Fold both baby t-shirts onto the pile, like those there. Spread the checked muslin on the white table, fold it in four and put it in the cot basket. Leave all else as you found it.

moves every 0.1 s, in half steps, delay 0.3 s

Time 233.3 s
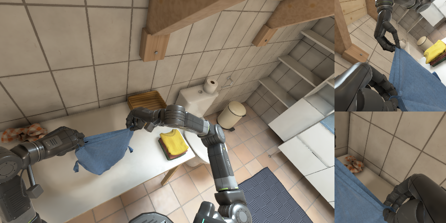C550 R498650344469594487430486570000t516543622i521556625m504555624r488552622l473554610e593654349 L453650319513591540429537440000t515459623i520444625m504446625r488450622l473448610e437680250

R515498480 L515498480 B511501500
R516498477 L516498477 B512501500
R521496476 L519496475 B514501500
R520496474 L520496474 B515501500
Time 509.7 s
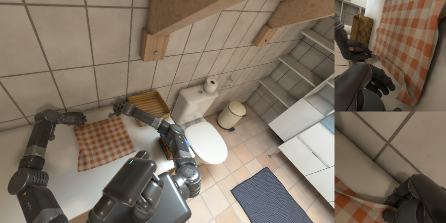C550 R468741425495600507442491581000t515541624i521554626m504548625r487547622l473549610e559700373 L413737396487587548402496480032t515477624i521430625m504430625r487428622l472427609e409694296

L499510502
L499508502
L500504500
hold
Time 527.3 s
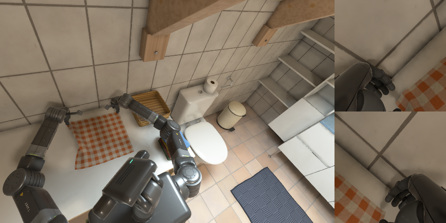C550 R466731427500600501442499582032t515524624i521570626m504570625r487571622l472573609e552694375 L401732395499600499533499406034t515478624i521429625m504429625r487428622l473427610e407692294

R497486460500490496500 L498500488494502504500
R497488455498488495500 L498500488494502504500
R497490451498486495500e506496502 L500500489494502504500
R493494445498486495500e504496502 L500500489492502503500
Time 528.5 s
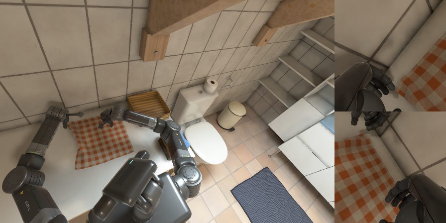C550 R460728393511599503421507561032t515524624i521570626m504570625r487571622l472573609e552694374 L400734390492599485528488405034t515478624i521429625m504429625r487428622l473427610e407689295

R466502399501482492500e447498486 L501502498
R465500398501482492500 L503502499
R466502401501480492500 L503502499
R467504404501480492500 L503502499
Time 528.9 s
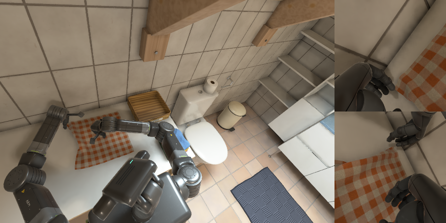C550 R453728372516599506414511550032t515524624i521570626m504570625r487571622l472573609e544696372 L400735389491598482527485405034t515478624i521429625m504429625r487428622l473427610e408689296

R468504411501480492500 L501502498
R471502419501480492500 L503504499
R476504433500482494500 L501504498
R481506447500482494500 L503504499
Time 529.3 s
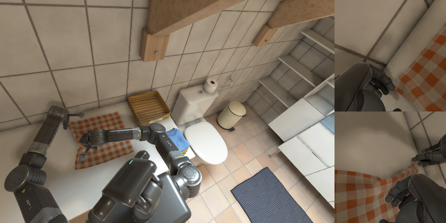C550 R446729352521597510408516537032t515524624i521570626m504570625r487571622l472573609e532696368 L400736389491598482527485405034t515478624i521429625m504429625r487428622l473427610e408689296

R487508458500486494500e471494486 L503502499
R491510466502492496500e477484493 L503502499
R492514473501496498500e483478499 L503502499
R492518477501496498500e487474501 L503502499
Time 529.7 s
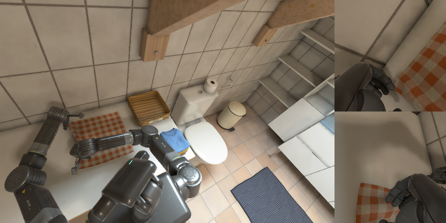C550 R441731339525596514405521525032t515524624i521570626m504570625r487571622l472573609e522696362 L400737389491598482527485405034t515478624i521429625m504429625r487428622l473427610e408690296

R495520481501496498500e487482499 L503504499
R497518486501496498500e492488499 L502502501
R498516488 L503502499
R499512493500496500500 L504500500
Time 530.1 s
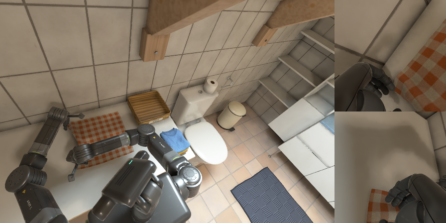C550 R439734334526595516405523522032t515524624i521570626m504570625r487571622l472573609e517691361 L400738389491598482528485405034t515478624i521429625m504429625r487428622l473427610e408690296

R500508496
L503498499
hold
hold
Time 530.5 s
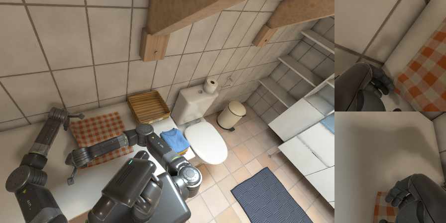C550 R438738332527595517405524519032t515524624i521570626m504570625r487571622l472573609e516690361 L400739389491598482528485405034t515478624i521429625m504429625r487428622l473427610e409691296

hold
hold
R504498500
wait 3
R501500498 L503500499
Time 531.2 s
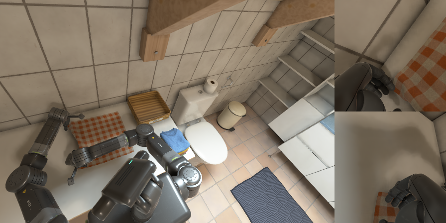C550 R438738332527595517405523519032t515524624i521570626m504570625r487571622l472573609e516691361 L400739389491598482527485405034t515478624i521429625m504429625r487428622l473427610e409691296

R501502498 L503502499
R499506497 L501504498
R499508497 L500506500
R500508496 L500506500
R500508496 L501506498
R500506496 L501504498
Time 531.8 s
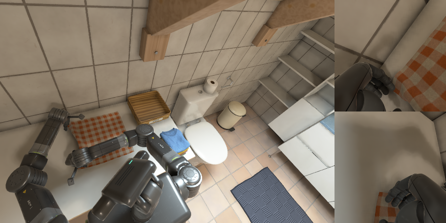C550 R438739332527595517405523519032t515524624i521570626m504570625r487571622l472573609e516691360 L400740389491598482527485405034t515478624i521429625m504429625r487428622l473427610e409691296

R501504498 L501504498
R501502498
hold
R503500497i500501500
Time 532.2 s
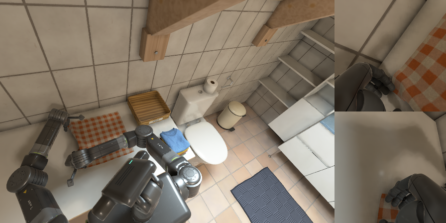C550 R437741331527595517405524519032t515524624i521570626m504570625r487571622l472573609e515692360 L399742389491598482527485405033t515478624i521429625m504429625r487428622l473427610e409692296

R504500495
R505500493i500502500
R506500492
R506500490
